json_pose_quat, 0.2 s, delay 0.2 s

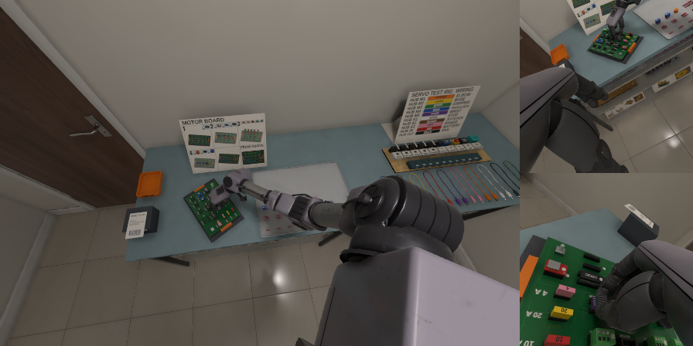R 504 -264 45, 5 15 -99, 71 69 14, 0, tips 14 42 123, 22 63 127, 5 46 121, -12 43 55, -28 40 51. L 346 279 370, -23 8 -97, -55 81 20, 96, tips 15 12 123, 26 -105 124, 5 -106 125, -16 -106 122, -40 -102 103. Base. Head -64 60. Camera 189 -60 936, 22 -45 -87, -90 -44 0
{"right": {"position": [0.504, -0.264, 0.045], "rotation": [0.005, -0.384, -0.920, -0.078], "gripper": 0.000, "thumb": [0.014, 0.042, 0.123], "index": [0.022, 0.063, 0.127], "middle": [0.005, 0.046, 0.121], "ring": [-0.012, 0.043, 0.055], "little": [-0.028, 0.040, 0.051]}, "left": {"position": [0.346, 0.279, 0.370], "rotation": [0.100, 0.297, -0.947, -0.073], "gripper": 0.096, "thumb": [0.015, 0.012, 0.123], "index": [0.026, -0.105, 0.124], "middle": [0.005, -0.106, 0.125], "ring": [-0.016, -0.106, 0.122], "little": [-0.040, -0.102, 0.103]}, "base": [0.000, 0.000, 0.000], "head": [-1.118, 1.049]}

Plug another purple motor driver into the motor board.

{"right": {"position": [0.504, -0.263, 0.053], "rotation": [0.004, -0.383, -0.920, -0.079], "thumb": [0.014, 0.041, 0.123], "index": [0.022, 0.064, 0.127], "middle": [0.005, 0.048, 0.122], "ring": [-0.012, 0.043, 0.056], "little": [-0.027, 0.039, 0.051]}, "left": {"position": [0.346, 0.280, 0.370]}}
